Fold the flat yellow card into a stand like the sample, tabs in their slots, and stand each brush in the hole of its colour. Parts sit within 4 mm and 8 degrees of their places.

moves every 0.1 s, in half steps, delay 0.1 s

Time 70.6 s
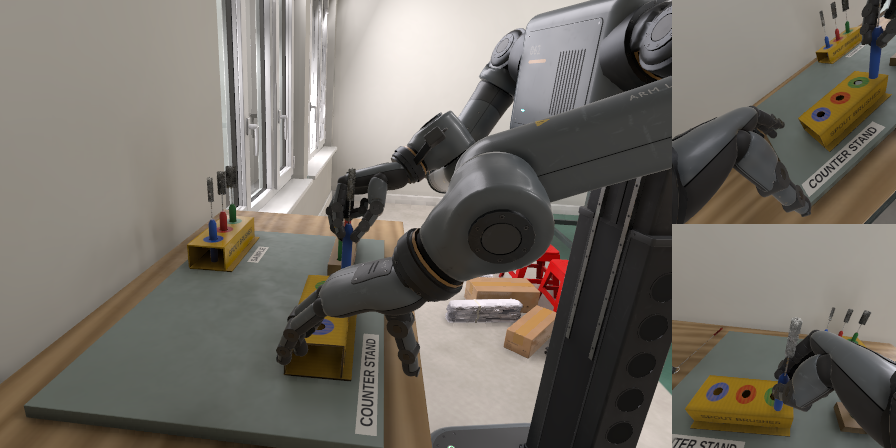C519 R506557407475585453405489531007t517533623i524555625m506557625r486542556e568547504 L506568346499599517595506470096t517513622i530390622m506394626r481385618e610482323

R475498440500462497500e449466493
R475498440500464497500e444454493
R476500444502468499500e450456488
R477504449502472499500e466468479
R482506458500482500500e481480474
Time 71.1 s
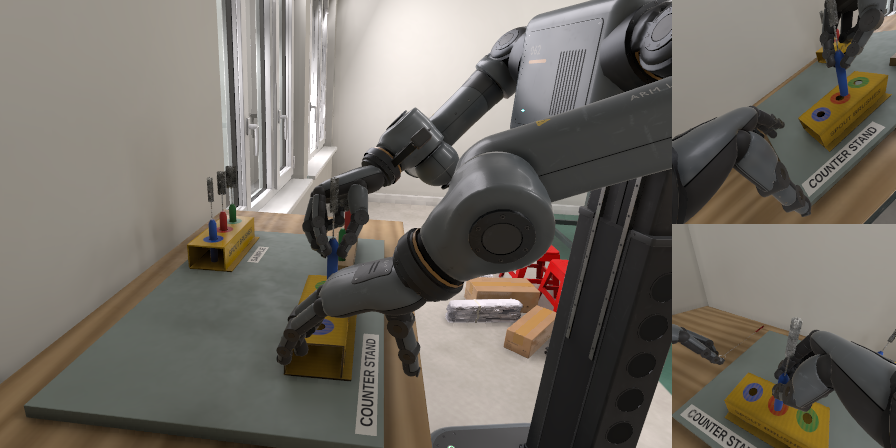C519 R500557390493586449400491498007t517533623i524555625m506557625r486542556e553536501 L507568346499599517595506470096t517513622i530390622m506394626r481385618e610482323

R486506465499490498500
R490506477
R494504487
hold
hold
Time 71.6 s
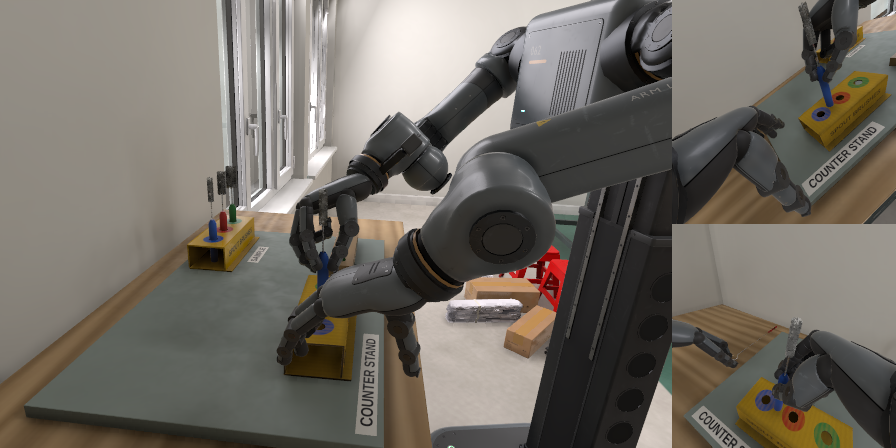C519 R497559383497586449401492491007t517533623i524555625m506557625r486542556e550532495 L507568346499599517595506470096t517513622i530390622m506394626r481385618e610483323

hold
R500500494501500502500
R500500484503500503500
R499498474504500505500
R498500470505500506500
R498500473
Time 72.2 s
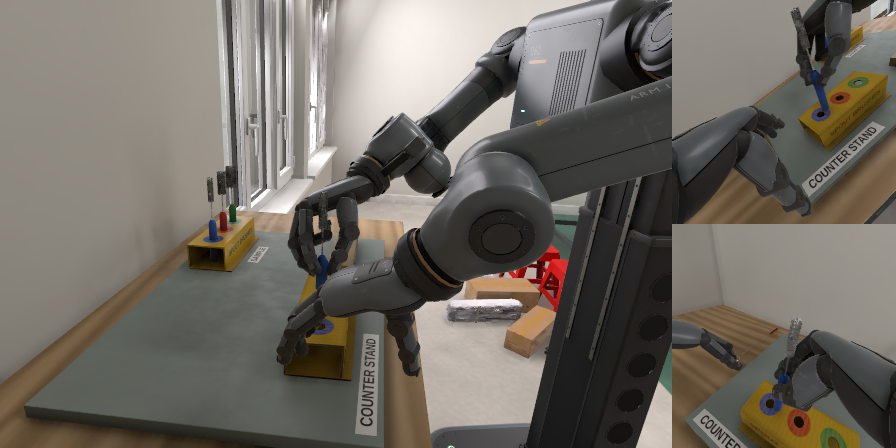C519 R497559379495587451401490491007t517533623i524555625m506557625r486542556e550531492 L507568346499599517595506470096t517513622i530390622m506394626r481385618e610483323

R499500480503500503500
R501504492
R502506499
R498510501
R498510501
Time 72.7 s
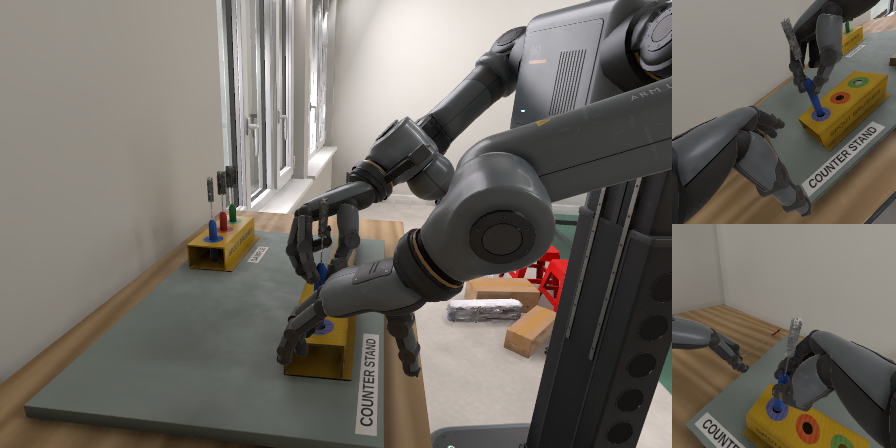C519 R496560376494588453401488491007t517533623i524555625m506557625r486542556e550530487 L507568346499599517595506470096t517513622i530390622m506394626r481385618e610483323

R500508500
hold
hold
Rt500516495i499492496
R501502502
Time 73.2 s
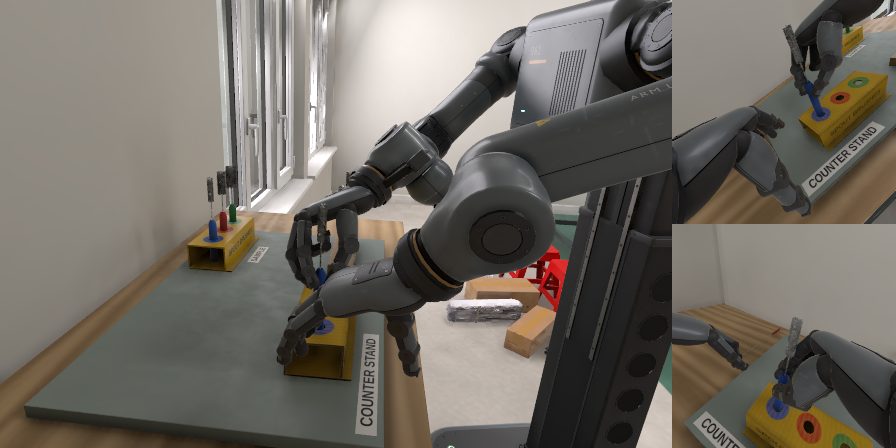C519 R496561375494588453401488491007t517533623i524555625m506557625r486542556e551530487 L507568346499599517595506470096t517513622i530390622m506394626r481385618e610483323

R500514500
R498530501
R498544501e506506500
R500546500e507506499
R500534500e506506498
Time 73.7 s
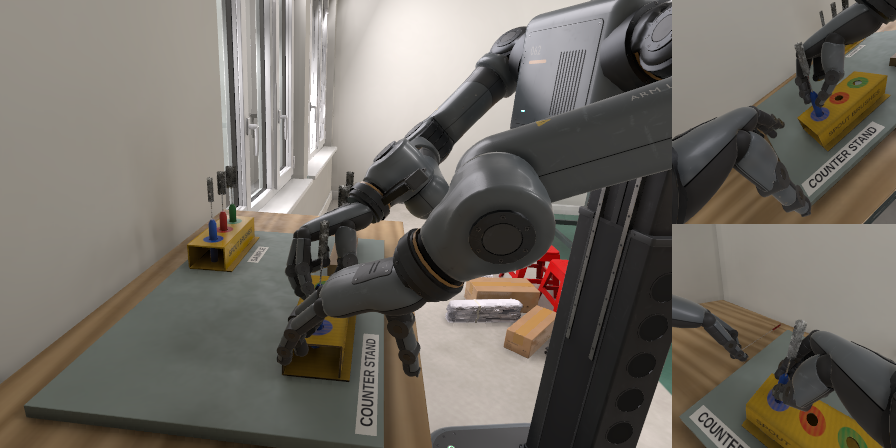C519 R496569376494588453401488491007t517533623i524555624m506557625r486542556e552531487 L507568346499599517595506470096t517513622i530390622m506394626r481385618e610483323

R500522500
R500512500
R500506500
hold
hold
R500500500
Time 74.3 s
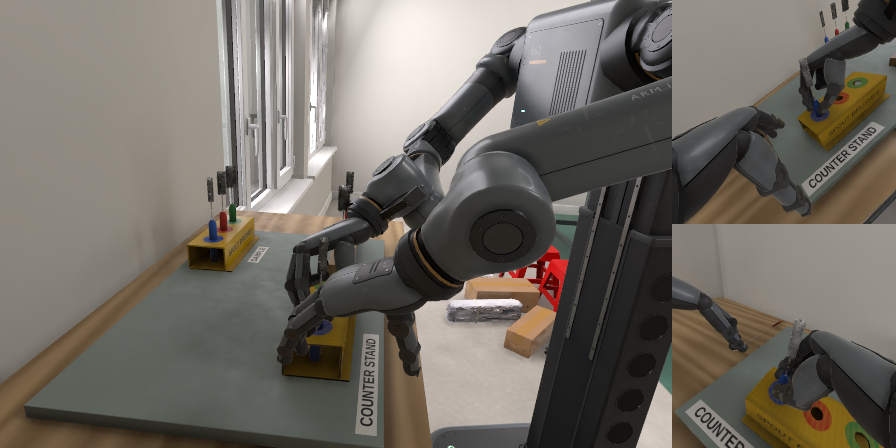C519 R496573376494588452401488491007t517533623i524555624m506557625r486542556e553532486 L507568346499599517595506470096t517513622i530390622m506394626r481385618e610483323

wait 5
R500500500
hold
Rt501512497i500495499m500493497
R500502500t500503499i500499499m500498499
R500504500t500499500i500501500m500501500
Rt500499500m500501500
Rt500498500i500502500m500502500
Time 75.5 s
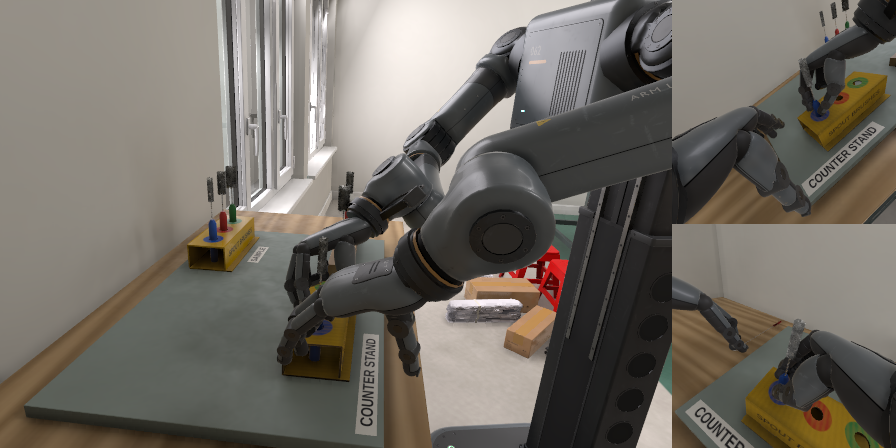C519 R496573375493588453401488491009t517532623i524556624m506558625r486542556e553532486 L507568346499599517595506470096t517513622i530390622m506394626r481385618e610483323

Rt500498500i500502500m500502500
Rt500494500i501509500m500508500r500499502
Rt500489500i501514501m500513500r500499505
Rt500488500i502516501m500515500r500498508
Rt500492500m500510500
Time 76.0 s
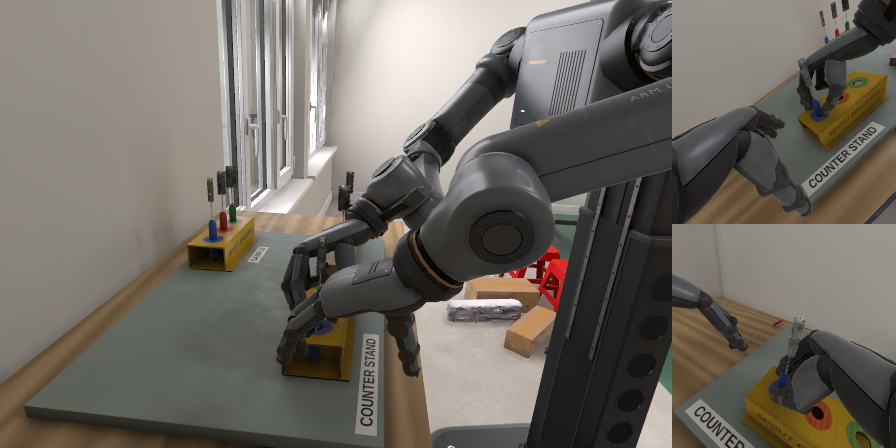C519 R496573375494588453401488491023t517526623i525564624m506566625r487542558e553532486 L507568346499599517595506470096t517513622i530390622m506394626r481385618e610483323

Rr500499505
Rr500500503
hold
hold
R500498503
R500498506
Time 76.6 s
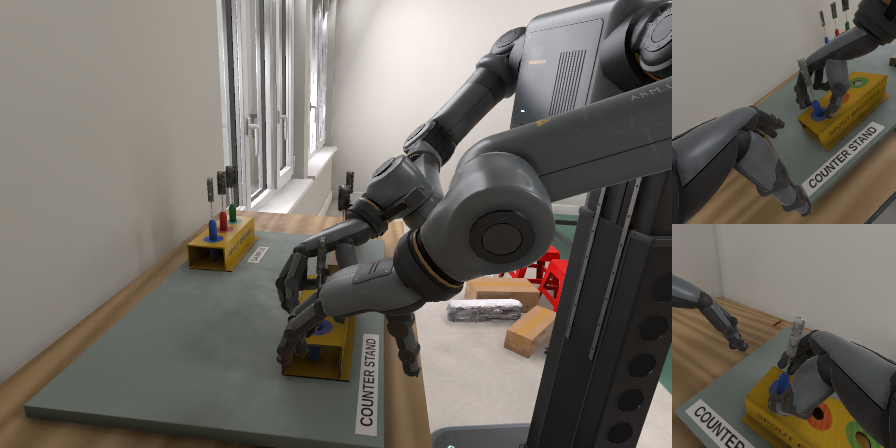C519 R496573375494588453401488491042t517517623i526575625m506576625r487540566e553532486 L507568346499599517595506470096t517513622i530390622m506394626r481385618e610483323

R502496511
R503490521
R505486533
R510482545500504500500
R516482555498508501500
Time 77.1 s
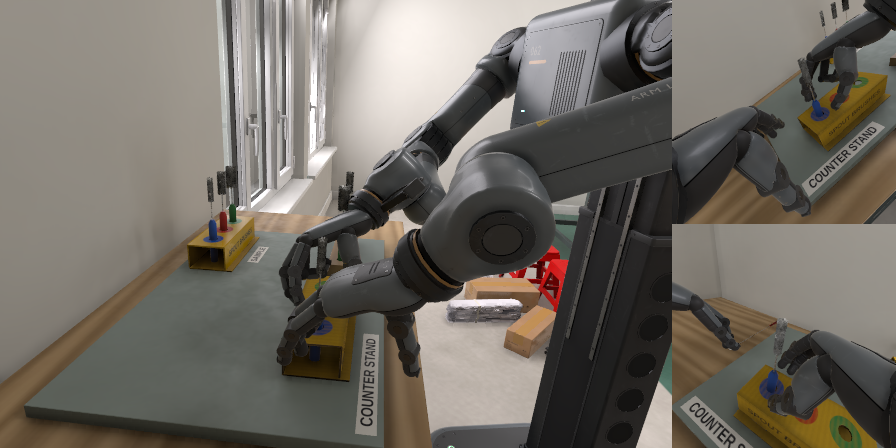C519 R497571381493588453401488491042t517517623i526575625m506576625r487540566e553534491 L507568346499599517595506470096t517513622i530390622m506394626r481385618e610483323

R524486558497516500500e515520551
R531492558497524500500e523524541
R540498553496530501500
R543504550496534501500
R543506547496536501500
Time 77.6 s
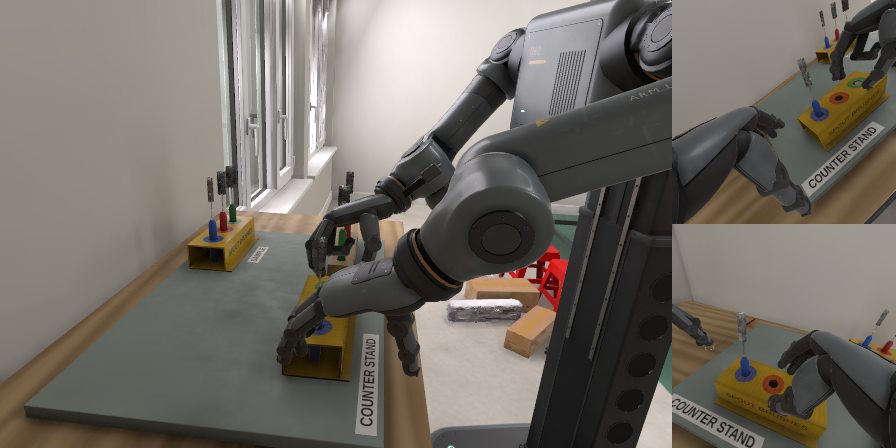C519 R505568397483586452402487512042t517517623i526575625m506576625r487540566e558541503 L507568346499599517595506470096t517513622i530390622m506394626r481385618e610483323

R545506546496538501500
R545504546497538500500e539524503
R543504547497538500500e537520503
R543504547496538501500
R543504547496538501500
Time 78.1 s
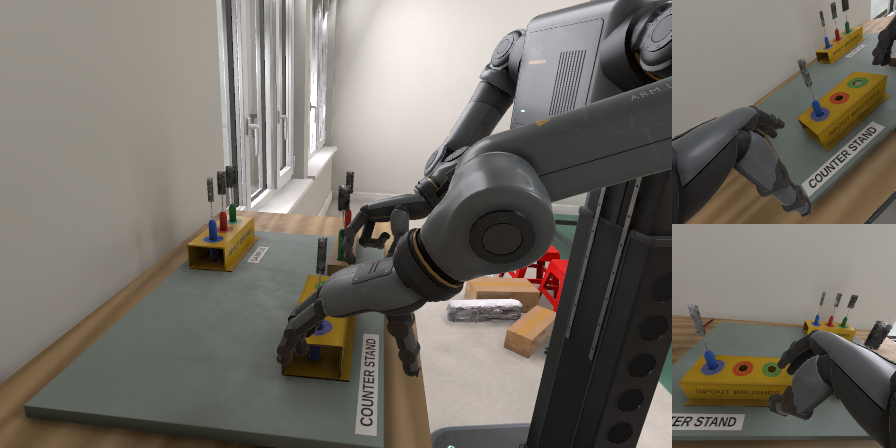C519 R516569410466584458412487545042t517517623i526575625m506576625r487540566e570548505 L507568346499599517595506470096t517513622i530390622m506394626r481385618e610483323

R545504546496538501500
R545506546496538501500
R543506547496538501500
R542504548496536501500e538512499
R536502554496534501500e533510508
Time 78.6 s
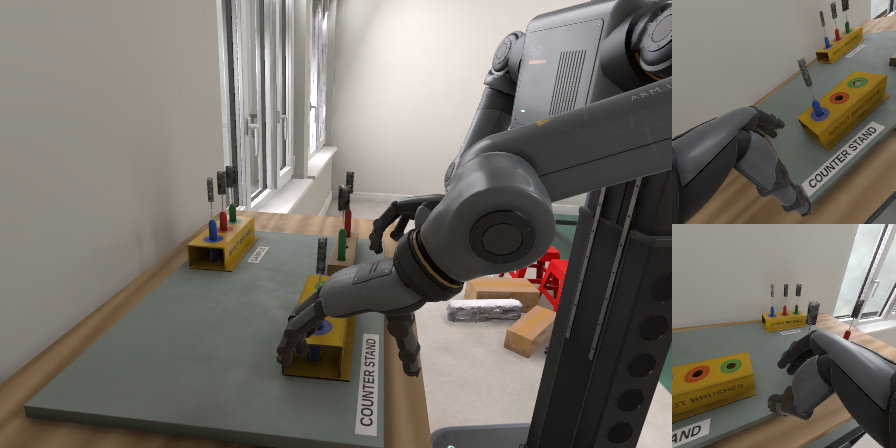C519 R528570424452582468433489573042t517517623i526575625m506576625r487540566e582553505 L507568346499599517595506470096t517513622i530390622m506394626r481385618e610483323

R528504563497530500500e550512515
R513504579497522500500e557512535
R500502592497516500500e561508553
R491500600500512500500e574502558
R487500604500508500500e587496555
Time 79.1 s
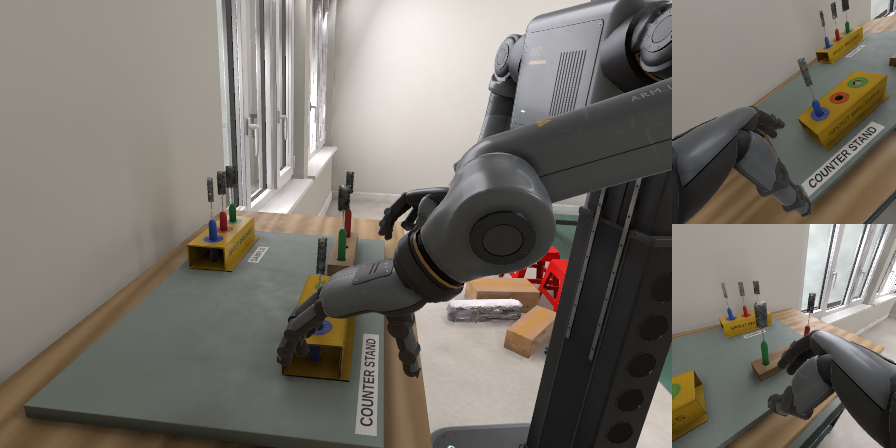C519 R532570445446581476450492586042t517517623i526575625m506576625r487540566e596556513 L507568346499599517595506470096t517513622i530390622m506394626r481385618e610483323

R484502607e575488562
R482502605501502502500e547480576
R481500604e529472583
R478502601e522466581
R472506590e515466569
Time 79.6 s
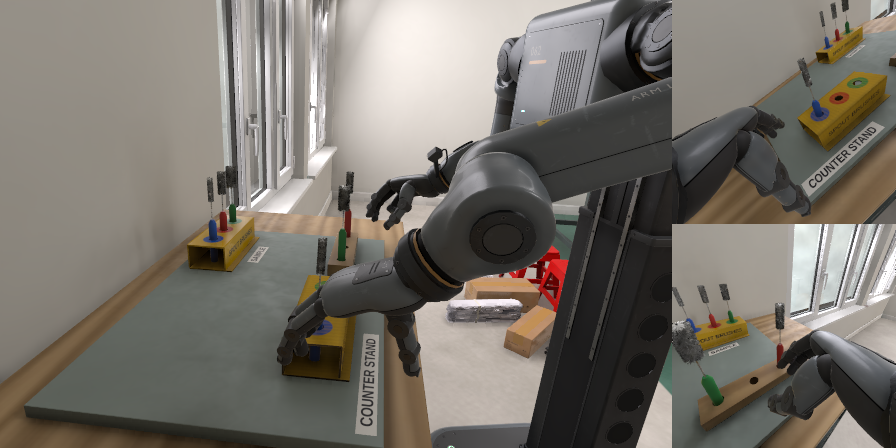C519 R527570473445581478452492588042t517517623i526575625m506576625r487540566e613552532 L507568346499599517595506470096t517513622i530390622m506394626r481385618e610483323

R469506574e508472552
R472506548e501482531
R478506527
R489504512
R497502503
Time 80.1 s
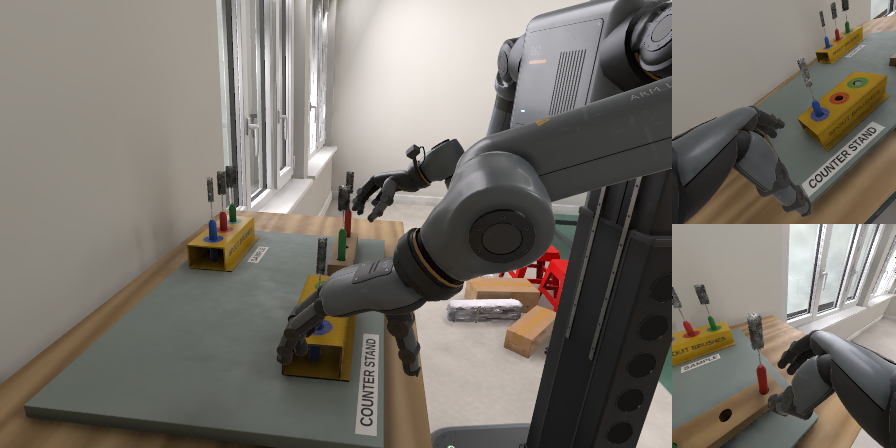C519 R520572488445581478453491588042t517517623i526575625m506576625r487540566e614545545 L507568346499599517595506470096t517513622i530390622m506394626r481385618e610483323

hold
hold
R486500493t500504500i500495500m500496500
R471502488t500505500i499494500m500494500
R464504486t500505500i499494500
R464504486t500504500i499493499m500494499
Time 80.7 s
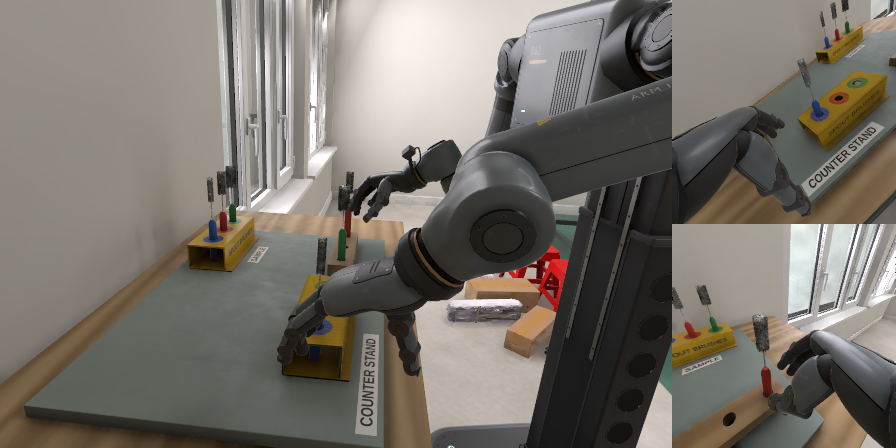C519 R517572487445581478453491588036t517520623i526572625m506573625r487540566e612547543 L507568346499599517595506470096t517513622i530390622m506394626r481385618e610483323

R472504489t500504500i499493499m500494499
R485502495i499494500m500495500
R493500498t500504500i500496500m500496500
Rt500504500i500496500m500496500
Rt500504500i499495500m500495500
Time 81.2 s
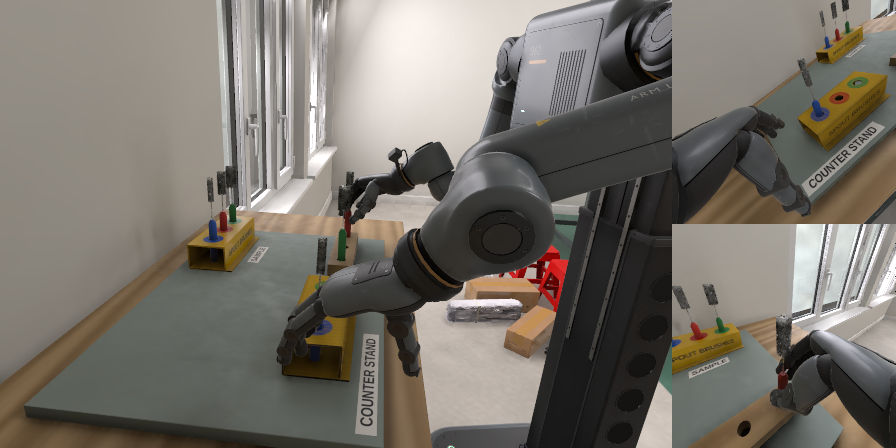C519 R511573485445581479453491588022t517525624i525563625m506565625r487540566e607549539 L507568346499599517595506470096t517513622i530390622m506394626r481385618e610483323

Rt500504500i500495500m500495500
Rt500505500i500495500m500495500
Rt500505500i499495500m500495500
Rt499500500i499495500m500495500
Rt500504499i500498499m500499499
